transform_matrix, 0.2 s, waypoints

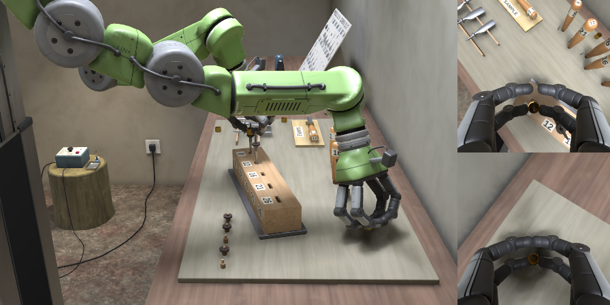R 668 -134 37, 24 -33 -91, -81 -58 0, 0, tips 18 -8 130, 18 4 131, -18 14 130, -18 -14 131. L 448 155 127, 26 31 -91, 77 -64 0, 5, tips 18 13 130, 18 -9 130, -18 -16 130, -18 16 130. Base. Camera 472 -993 535, -7 92 -38, 100 6 -3
right matrix: 0.529 -0.815 0.238 0.668 -0.744 -0.580 -0.332 -0.134 0.409 -0.001 -0.913 0.037; gripper: 0.000; thumb: 0.018 -0.008 0.130; index: 0.018 0.004 0.131; middle: -0.018 0.014 0.130; ring: -0.018 -0.014 0.131
left matrix: 0.587 0.766 0.262 0.448 0.699 -0.643 0.314 0.155 0.409 -0.001 -0.913 0.127; gripper: 0.005; thumb: 0.018 0.013 0.130; index: 0.018 -0.009 0.130; middle: -0.018 -0.016 0.130; ring: -0.018 0.016 0.130
base: 0.000 0.000 0.000

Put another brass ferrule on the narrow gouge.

right matrix: 0.529 -0.815 0.238 0.661 -0.744 -0.580 -0.332 -0.128 0.409 -0.001 -0.913 0.042; thumb: 0.018 -0.007 0.129; index: 0.018 0.001 0.129; middle: -0.018 0.010 0.129; ring: -0.018 -0.011 0.129
left matrix: 0.587 0.766 0.262 0.448 0.699 -0.643 0.314 0.155 0.409 -0.001 -0.912 0.137; gripper: 0.023; thumb: 0.018 0.020 0.132; index: 0.018 -0.019 0.130; middle: -0.018 -0.020 0.131; ring: -0.018 0.019 0.130
